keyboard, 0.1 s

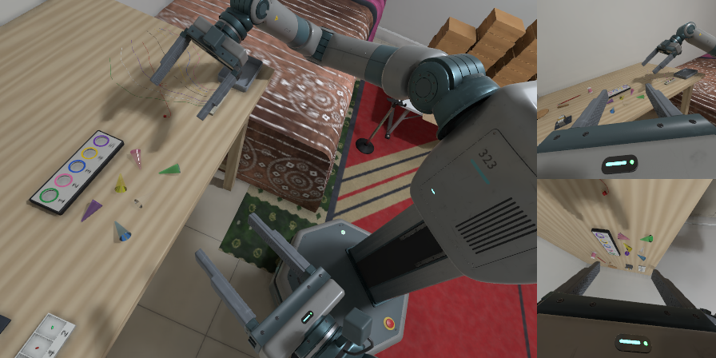R -98 493 496, -51 54 -67, 83 10 -55, 120. L 32 428 152, -65 16 74, 75 4 66, 87. Camera 651, 18 84 52, 98 -21 0

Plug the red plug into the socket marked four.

R> a5 f5 w1 i4 q1 l1 x6 L> f7 w18 k1 e1 l1 x6
